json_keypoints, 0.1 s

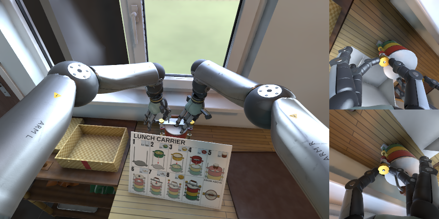R 718 -92 989, 8 6 -99, -65 76 0, 20, tips 0 -21 144, 23 85 142, 0 17 146, -23 78 145. L 716 66 993, 13 -10 -99, 51 -84 15, 19, tips 0 19 144, 23 -78 145, 0 -17 146, -23 -78 145. Base. Head 4 41. Camera 143 6 1565, 75 5 -66, 7 -100 0
{"right": {"points": [708.5, -99.2, 1108.8, 731.0, -107.0, 989.5, 705.1, -76.4, 989.3], "thumb": [0.0, -20.7, 144.2], "index": [23.0, 84.8, 142.5], "middle": [0.0, 17.1, 146.0], "ring": [-23.0, 77.9, 144.9]}, "left": {"points": [700.6, 77.6, 1111.2, 725.8, 49.2, 995.7, 705.9, 82.0, 989.8], "thumb": [0.0, 19.5, 144.1], "index": [23.0, -78.4, 145.0], "middle": [0.0, -17.0, 145.7], "ring": [-23.0, -77.5, 144.7]}, "base": [0.0, 0.0, 0.000], "head": [0.069, 0.715]}

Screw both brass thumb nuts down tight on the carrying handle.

{"right": {"points": [707.7, -98.8, 1108.8, 731.2, -105.0, 989.7, 702.8, -77.0, 989.3], "thumb": [0.0, -21.6, 144.2], "index": [23.0, 84.7, 142.6], "middle": [0.0, 17.6, 146.5], "ring": [-23.0, 79.0, 144.9]}, "left": {"points": [699.4, 77.0, 1109.5, 725.0, 50.4, 993.8, 702.5, 80.2, 988.1], "thumb": [0.0, 20.5, 144.1], "index": [23.0, -78.7, 144.9], "middle": [0.0, -16.6, 145.2], "ring": [-23.0, -77.6, 144.6]}, "base": [-0.1, 0.0, 0.000]}
